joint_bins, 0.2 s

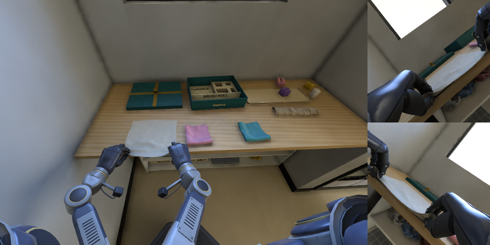R joints -100 75 136 109 49 -45 -124, 433 31 857, 58 20 -79, 74 25 62, 0, tips 16 46 121, 21 57 126, 4 54 124, -12 51 122, -28 53 110. L joints 46 -19 -10 114 63 -55 -71, 440 240 852, 59 -16 -79, -77 19 -61, 0, tips 16 -44 122, 21 -55 125, 4 -54 124, -12 -52 122, -27 -53 109. Torso joints 555. Base. Camera 109 -3 1415, 67 -4 -74, -5 -100 0

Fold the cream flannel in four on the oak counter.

133 141 122 132 109 138 132 0 128 128 128 128 128 128 128 128 128 128 128 128 128 128 128 124 157 131 121 120 95 146 1 127 131 130 128 126 129 128 128 129 128 128 128 128 128 128 128 128 128 128
